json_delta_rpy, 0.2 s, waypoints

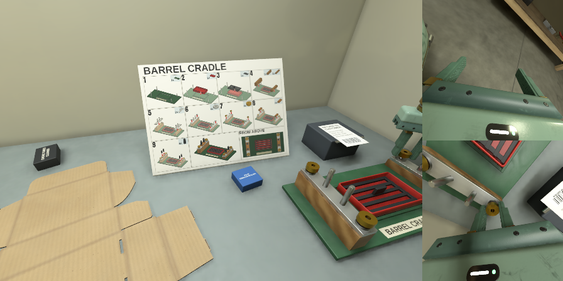R 493 -635 915, 0 0 -100, 66 75 0, 27. L -113 357 384, -86 -8 -51, -27 91 31, 110. Base. Head -14 34. Camera 223 -22 1237, 80 -20 -56, -25 -97 0

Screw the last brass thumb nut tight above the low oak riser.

{"right": {"position": {"x": -0.4, "y": 0.2, "z": 0.1}, "rotation": {"roll": 0.3, "pitch": 0.0, "yaw": 0.1}, "grip": 0.00}, "left": {"position": {"x": -0.6, "y": 0.3, "z": 0.5}, "rotation": {"roll": 0.0, "pitch": -0.2, "yaw": -0.1}}, "base": {"forward": 0.0, "left": -0.4, "turn_left": 0.0}}
